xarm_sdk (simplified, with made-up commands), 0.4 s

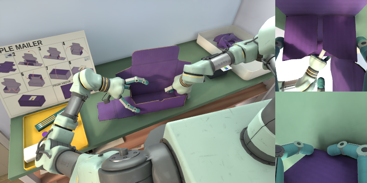R 503 -123 11, 47 -5 -88, -74 52 -43, 31, tips 0 -25 133, 19 11 132, -21 12 132. L 472 87 83, -2 -87 -50, 87 23 -44, 134, tips 0 80 146, 70 -42 145, -54 -31 147. Base. Camera -54 230 665, 67 -18 -73, -26 -97 0
right.set_servo_cartesian([502.9, -122.9, 11.5, -154.3, 11.9, -119.6])
right.set_gripper_position(185)
right.move_thumb(0.0, -24.7, 133.1)
right.move_index(19.3, 10.5, 131.9)
right.move_middle(-20.6, 11.8, 132.3)
left.set_servo_cartesian([471.8, 87.0, 83.2, -138.9, 48.3, 138.2])
left.set_gripper_position(800)
left.move_thumb(0.0, 80.4, 146.2)
left.move_index(70.0, -42.0, 145.1)
left.move_middle(-54.1, -31.4, 147.2)
base.move(0.0, 0.0, 0.0)

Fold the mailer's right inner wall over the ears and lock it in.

right.set_servo_cartesian([502.9, -123.1, 10.6, -154.3, 11.9, -119.6])
right.set_gripper_position(211)
right.move_thumb(0.0, -25.5, 132.5)
right.move_index(22.8, 13.8, 132.9)
right.move_middle(-21.9, 12.6, 132.6)
left.set_servo_cartesian([471.7, 86.9, 83.0, -138.9, 48.3, 138.1])
left.set_gripper_position(850)
left.move_thumb(0.0, 91.8, 141.5)
left.move_index(79.6, -45.8, 141.0)
left.move_middle(-78.1, -44.9, 142.2)
base.move(0.0, -0.1, 0.0)
